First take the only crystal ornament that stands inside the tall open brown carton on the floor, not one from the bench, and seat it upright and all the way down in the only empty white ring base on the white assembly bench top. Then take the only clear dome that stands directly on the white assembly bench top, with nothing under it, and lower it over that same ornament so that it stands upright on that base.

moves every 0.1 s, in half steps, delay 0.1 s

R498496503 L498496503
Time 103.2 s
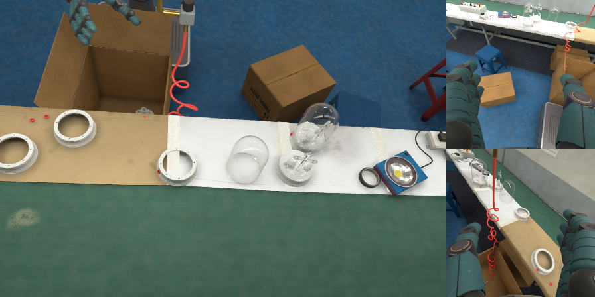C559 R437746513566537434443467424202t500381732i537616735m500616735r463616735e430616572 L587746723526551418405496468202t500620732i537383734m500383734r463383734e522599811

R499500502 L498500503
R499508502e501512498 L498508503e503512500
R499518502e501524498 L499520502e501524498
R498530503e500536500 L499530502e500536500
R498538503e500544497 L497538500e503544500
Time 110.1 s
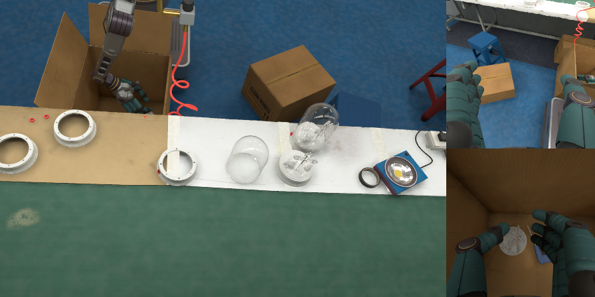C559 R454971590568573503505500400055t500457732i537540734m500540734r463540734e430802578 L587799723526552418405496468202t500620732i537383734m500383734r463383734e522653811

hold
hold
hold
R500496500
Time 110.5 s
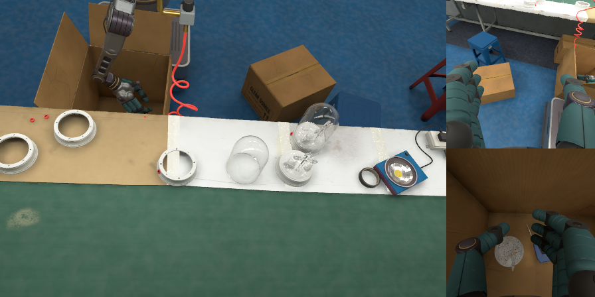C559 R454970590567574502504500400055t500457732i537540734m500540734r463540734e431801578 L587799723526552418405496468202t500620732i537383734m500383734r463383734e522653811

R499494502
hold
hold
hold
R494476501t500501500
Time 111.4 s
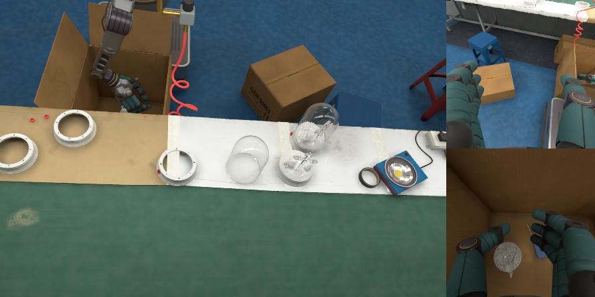C559 R450964591565576502504499400052t500459731i537539734m500539734r463539734e431794573 L587799723526551418405496468202t500620732i537383734m500383734r463383734e522653811

R418486526501502528500t500503500i500496500m500496500r500496500e518464479
R420506528500500530500t500503500i500498500m500498500r500498500
R425526524501500528500t500499502
R451558519501500518500t500502501i500496501m500496501r500496501
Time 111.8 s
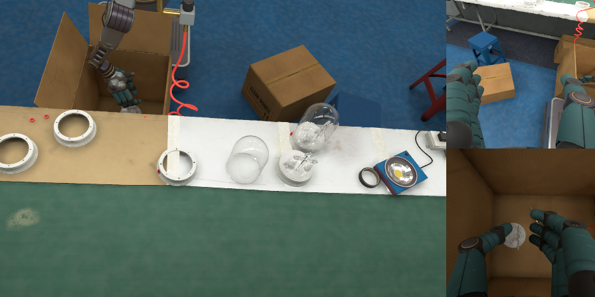C559 R434961595549587501502500400043t500464731i537535734m500535734r463535734e433786568 L587799723526551418405496468202t500620732i537383734m500383734r463383734e522653811

R478582509500500510500t500504500
R496590502t500505500i500495500m500495500r500495500
R498578499t500503499i500498499m500498499r500498499
R498560499t500509497i500495498m500495498r500495498
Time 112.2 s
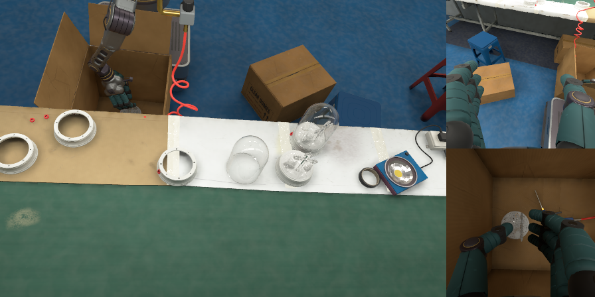C559 R428976598542591502502501400037t500467732i537532735m500532735r463532735e432797574 L587799723526552418405496468202t500620732i537383734m500383734r463383734e522652811

R497544500498502503500t500501500i500499500m500499500r500499500
R499532502t500504499i500498500m500498500r500498500
R500522500t500498502i500500501m500500501r500500501
R500512500t500501500i500499500m500499500r500499500
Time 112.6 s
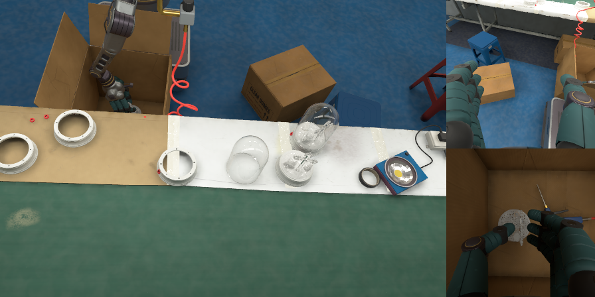C559 R427987598542591502502501400030t500471731i537529734m500529734r463529734e431806581 L587799723526552418405496468202t500620732i537383734m500383734r463383734e522652811

Rt500508498i500496499m500496499r500496499
Rt500501500i500499500m500499500r500499500
Rt500505498i500497499m500497499r500497499
Rt500499502i500499501m500499501r500499501
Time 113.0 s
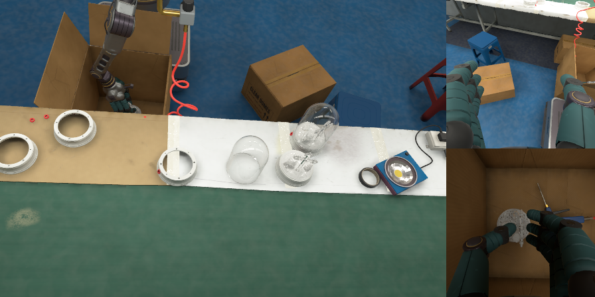C559 R427989598541591501502501400024t500475730i537527734m500527734r463527734e431807582 L587799723526552418405496468202t500620732i537383734m500383734r463383734e522653811

Rt500501502i500497501m500497501r500497501
Rt500501502i500497501m500497501r500497501
Rt500504500i500495500m500495500r500495500
Rt500505500i500495500m500495500r500494500
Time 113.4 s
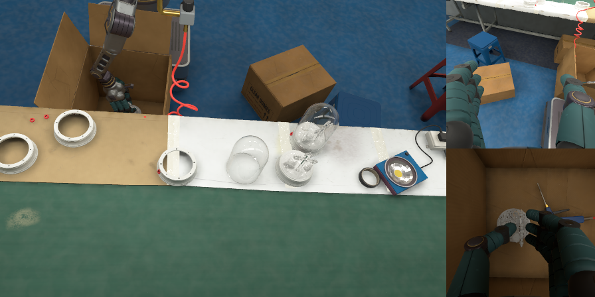C559 R427989598541591501502500400021t500475732i537525735m500525735r463525735e431807582 L587799723526552418405496468202t500620732i537383734m500383734r463383734e522653811

Rt500505500i500495500m500495500r500495500
Rt500505500i500495500m500495500r500495500
Rt500505500i500495500m500495500r500495500
Rt500505500i500495500m500494500r500495500
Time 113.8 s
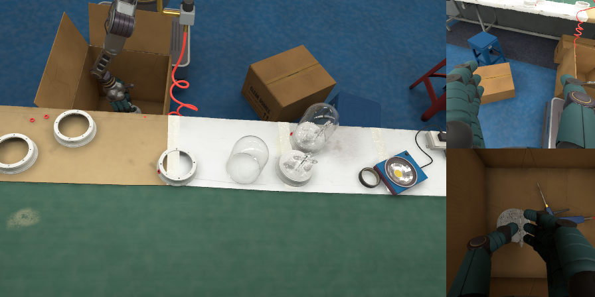C559 R427989598541591501502500400010t500480732i537519735m500519735r463518735e431807582 L587799723526552418405496468202t500620732i537383734m500383734r463383734e522653811

Rt500505500i500494500m500500499r500494500
Rt500504498i500498499m500497499r500498499
Rt500512495i500494497m500493497r500494497
Rt500519490i500490495m500489496r500490495
Rt500521490i500489495m500488496r500489495
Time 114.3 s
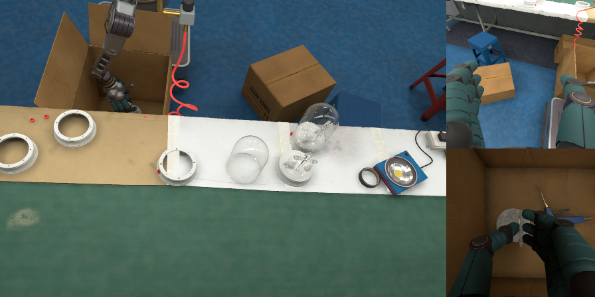C559 R427989598541591501502500400005t500483732i537515735m500516735r463515735e431807582 L587799723526552418405496468202t500620732i537383734m500383734r463383734e522653811

R502494501t500521490i500489495r500488495
R506478499i500489496m500488496
R516462495
R539466484500498500500
